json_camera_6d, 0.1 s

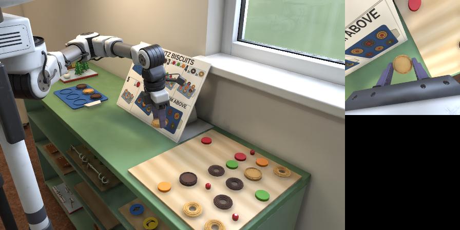R -45 18 970, 8 86 50, 40 43 -81, 50. Camera 560, 0 -89 -46
{"arm": {"position": [-0.045, 0.018, 0.970], "rotation": [0.911, -0.268, 0.313, 0.404, 0.425, -0.810], "gripper": 0.050}}

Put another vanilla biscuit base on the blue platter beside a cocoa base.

{"arm": {"position": [-0.089, 0.003, 1.002], "rotation": [0.869, -0.294, 0.397, 0.490, 0.409, -0.770], "gripper": 0.047}}
